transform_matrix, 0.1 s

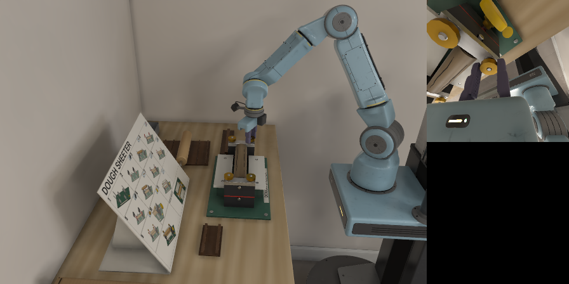R 488 -59 127, 0 -1 -100, -49 -87 1, 29. Base. Camera 521 1126 783, 8 -86 -50, -100 -9 -1
matrix: 0.871 -0.492 -0.004 0.488 -0.492 -0.871 -0.011 -0.059 0.002 0.011 -1.000 0.127; gripper: 0.029
base: 0.000 0.000 0.000

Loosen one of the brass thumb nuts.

matrix: 0.964 -0.266 -0.013 0.491 -0.266 -0.964 -0.013 -0.060 -0.009 0.016 -1.000 0.125; gripper: 0.019
